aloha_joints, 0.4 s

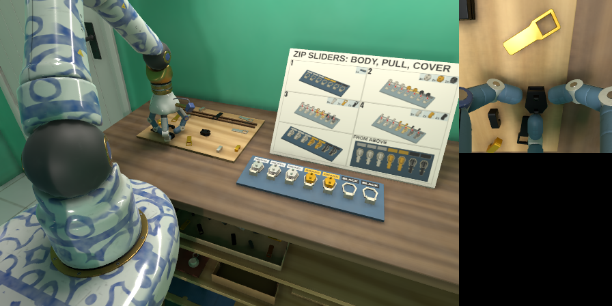R joints -41 41 -29 106 29 41 -152, 493 147 15, 0 0 -100, -84 54 0, 33, tips 0 -25 133, 21 12 133, -21 12 133. Torso joints 516. Base. Camera -166 -344 496, 76 33 -57, 39 -92 -2
[-0.709, 0.713, -0.500, 1.843, 0.506, 0.714, -2.652, 0.23, 0.000, -0.025, 0.133, 0.021, 0.012, 0.133, -0.021, 0.012, 0.133, 0.516, 0.000, 0.000, 0.000]

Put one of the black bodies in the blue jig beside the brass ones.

[-0.709, 0.712, -0.500, 1.843, 0.506, 0.714, -2.652, 0.15, 0.000, -0.019, 0.133, 0.016, 0.010, 0.133, -0.016, 0.009, 0.133, 0.516, 0.000, 0.000, 0.000]
